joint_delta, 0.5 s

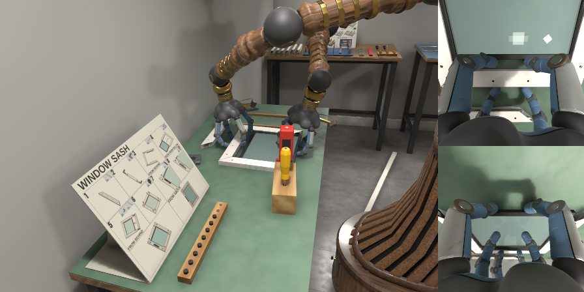R joints -12 69 -108 91 49 -77 57, 474 284 30, 30 6 -95, 51 83 21, 84, tips 0 -52 179, 52 0 179, 0 52 179, -52 0 179. L joints 41 81 -119 72 99 -70 -4, 700 330 29, -22 -4 -97, -82 55 16, 83, tips 0 51 179, 52 0 179, 0 -52 179, -52 0 178. Torso joints 467. Base. Camera 84 1423 653, 48 -74 -46, -85 -52 -6

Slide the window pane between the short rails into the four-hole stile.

R502500503488500507488499t500501500i500500500m500500500r500501500 Li500500500m500500499r501500501 B500500500
